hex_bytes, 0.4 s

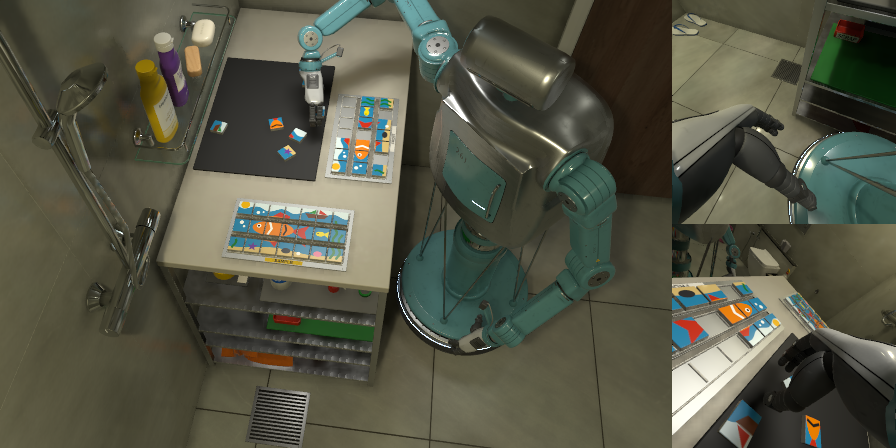R -60 1353 1256, 0 100 0, 1 0 -100, 45, tips 15 17 125, 21 77 125, 4 77 125. L 388 1747 739, 4 75 66, 69 -50 52, 96, tips 15 12 123, 21 -106 124, 4 -106 125. Base. Camera 2219, 0 84 54, 100 0 0

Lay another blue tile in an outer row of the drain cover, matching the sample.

66390F80F80880DBBB87E800800800800800800800800800800800800800800800000800800800800800800800800800800800800
